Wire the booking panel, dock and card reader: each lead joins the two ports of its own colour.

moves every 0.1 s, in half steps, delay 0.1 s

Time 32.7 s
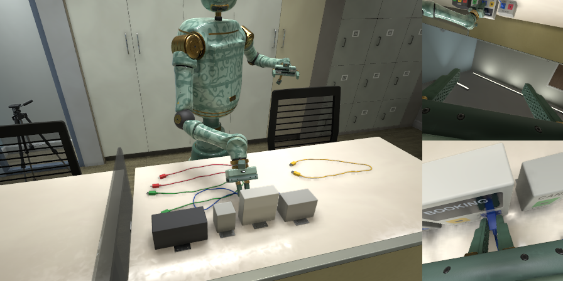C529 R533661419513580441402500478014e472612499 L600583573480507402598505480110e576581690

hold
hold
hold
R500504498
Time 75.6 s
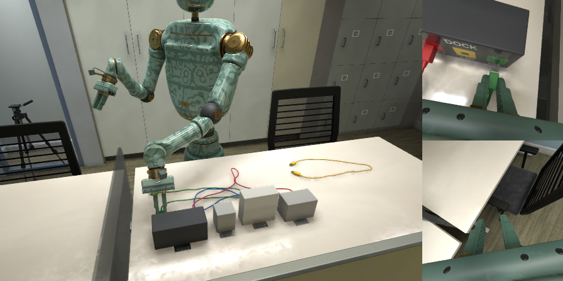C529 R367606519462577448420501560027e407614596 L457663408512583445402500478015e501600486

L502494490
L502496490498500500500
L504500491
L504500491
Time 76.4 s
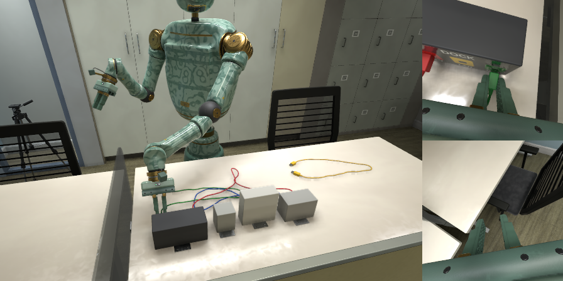C529 R367606519462577448420501560027e407614596 L458663404512583445402500478015e500597483

L503496484
L504496480
L504496480
L504496480
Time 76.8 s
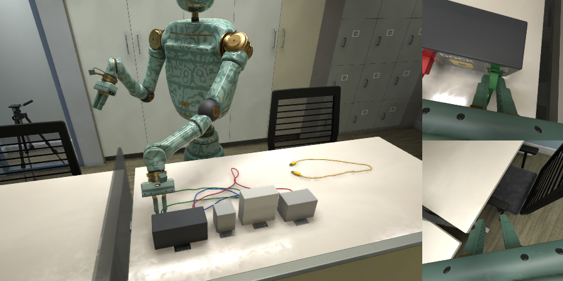C529 R367606520462577448420501560027e407614596 L458663403513583445402500478015e499595482

L506496479
L507496475
L508496469
L509496465
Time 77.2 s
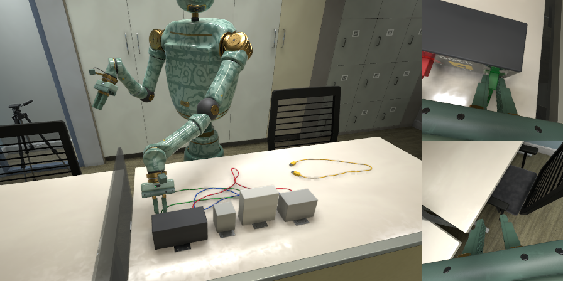C529 R367606520462577448420501560027e407614596 L458663403513583446403501478015e498593481

L501502496498500500500
L501500496
hold
hold
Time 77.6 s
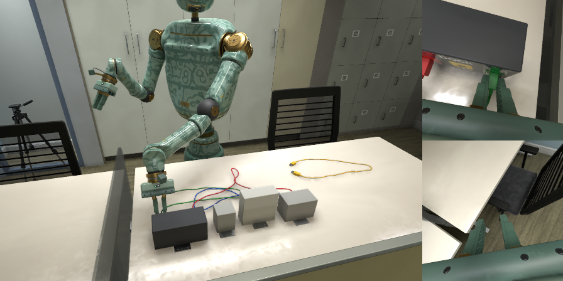C529 R367606519462577448420501560027e407614596 L458663403513583446403501477015e499594482

hold
hold
L503498496494502501500
L502498500
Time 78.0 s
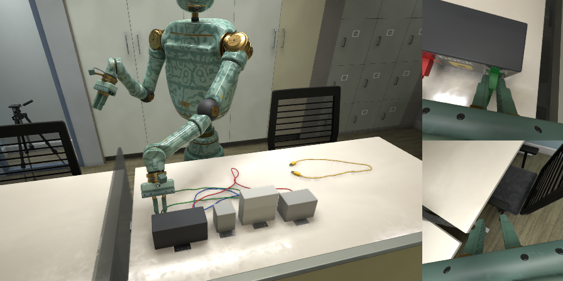C529 R367606519462577448420501560027e407614596 L458663403513583446403501478015e498594482

L503496496498500500500
L503496493
hold
hold
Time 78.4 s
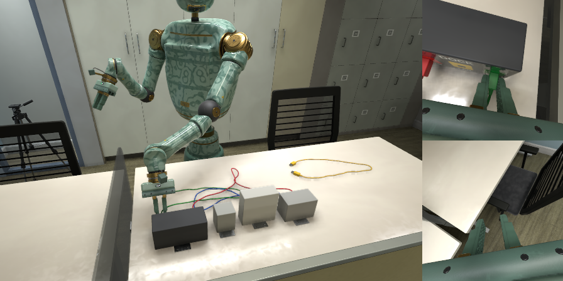C529 R367606519462577448420501560027e407614596 L458663403512583445402500478015e499595482

hold
L500500500500500500500
hold
hold
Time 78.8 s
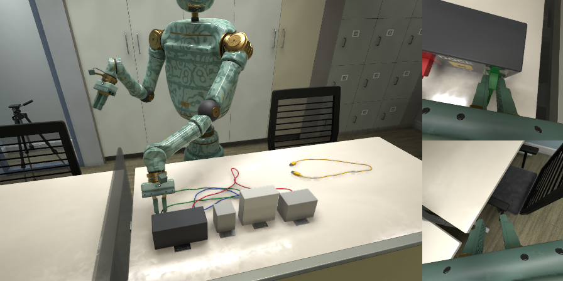C529 R367606519462577448420501560027e407614596 L458663403513583445402500478015e499595482

L502500498
L500500500
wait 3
L500500500500500500515
hold
hold
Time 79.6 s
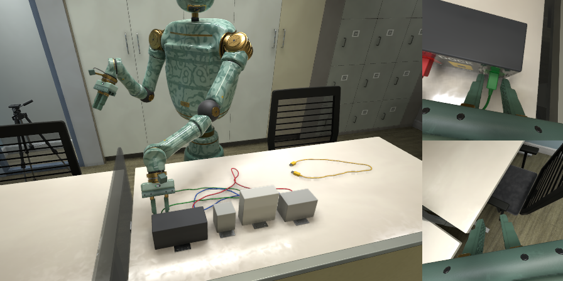C529 R367606519462577448420501560027e407614596 L458663403513583445403500478030e499595482

hold
L500496500
L502490500498500500500
L502484500498504500497
L497474507498514502500
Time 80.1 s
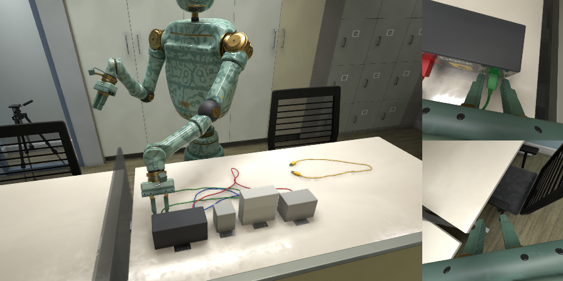C529 R367606519462577449420501560027e407614596 L458662403512582445402500478030e499595482

L495466517498524502500
L495466526498530502500
L495468528498534502500
L494470531498538502500
